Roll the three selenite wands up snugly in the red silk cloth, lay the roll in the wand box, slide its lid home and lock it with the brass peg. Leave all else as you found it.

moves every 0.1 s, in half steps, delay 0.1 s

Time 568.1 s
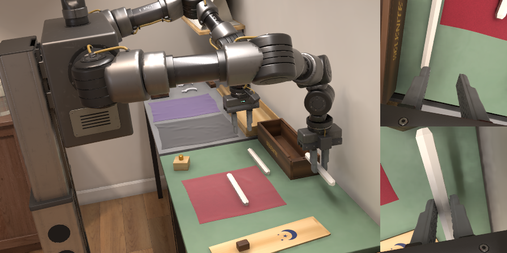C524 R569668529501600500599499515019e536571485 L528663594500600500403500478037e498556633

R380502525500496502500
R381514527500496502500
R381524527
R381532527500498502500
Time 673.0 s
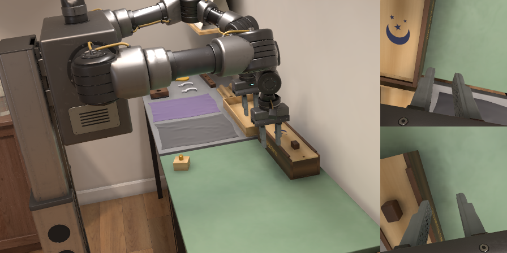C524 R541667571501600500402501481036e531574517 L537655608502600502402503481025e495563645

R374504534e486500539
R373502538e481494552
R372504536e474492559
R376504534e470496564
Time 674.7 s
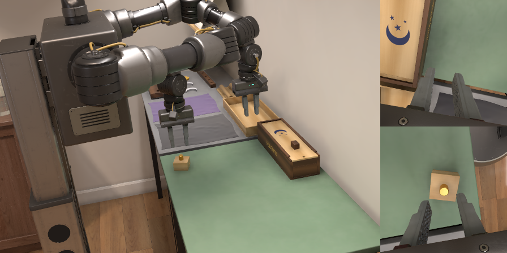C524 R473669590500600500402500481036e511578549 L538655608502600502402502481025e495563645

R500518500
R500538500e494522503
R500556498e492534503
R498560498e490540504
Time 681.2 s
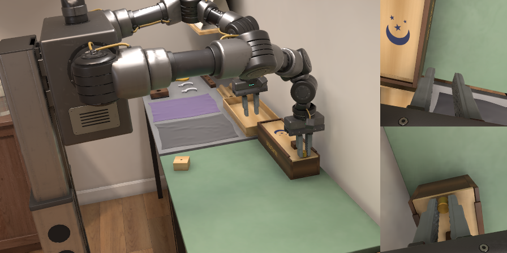C524 R571673558500600500402500481015e530578518 L538655608502600502402503481025e495562645

hold
hold
R500500500500500500521
hold
hold
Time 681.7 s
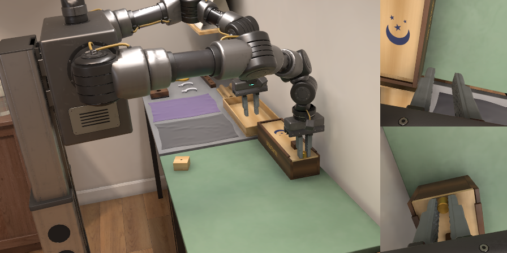C524 R571673558500600500402500481027e530578518 L538655608502600502402503481025e495562645

R500500500
R500494500
R500484500
R498464498
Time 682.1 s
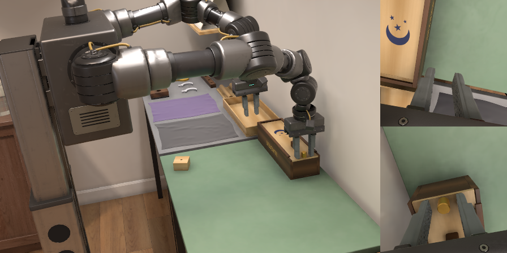C524 R571672558500600500402500481036e530577518 L538655608502600502402502481025e495562645

R495442493
R488432476e516436451
R473436452e519434422
R459450426e520442393
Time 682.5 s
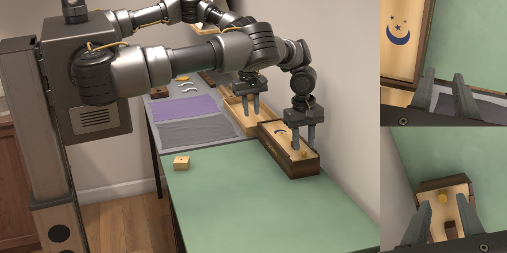C524 R569662555500600500402500481036e533566509 L538655608502600502402502481025e495563645

R453460413e516454380
R452468411e509464385
R456474418e501470402
R462480433
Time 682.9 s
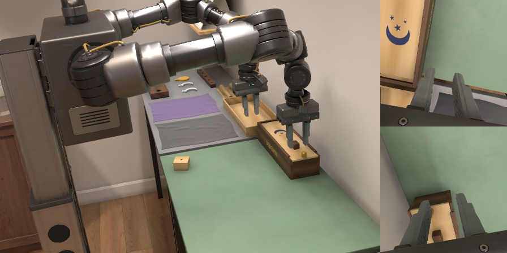C524 R561654539500600500402500481036e535559487 L538655607502600502402502481025e495563645

R474486454
R485492474
hold
R498500498
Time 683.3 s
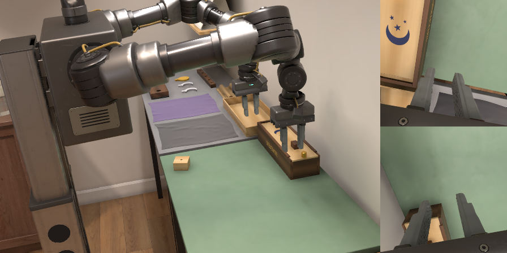C524 R556652531500600500402500481036e535556479 L538655608502600502402503481025e495563645

hold
hold
hold
hold
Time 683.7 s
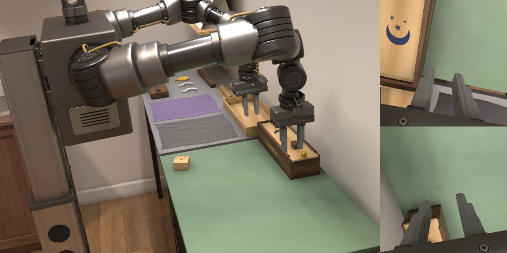C524 R556652531500600500402500481036e535556480 L538655608502600502402502481025e495563645

hold
hold
hold
hold
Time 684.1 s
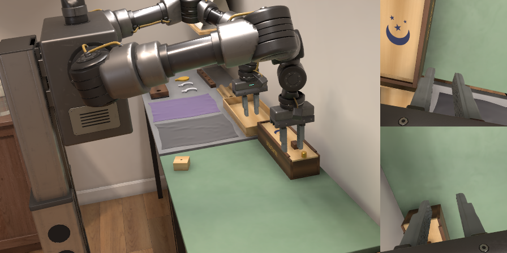C524 R556652531500600500402500481036e535557480 L538655608502600502402502481025e495563645

hold
hold
hold
hold
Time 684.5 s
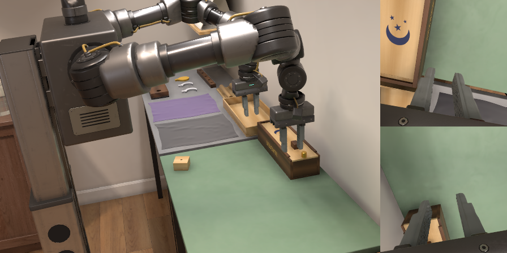C524 R556652531500600500402500481036e535557480 L538655608502600502402503481025e495563645

done
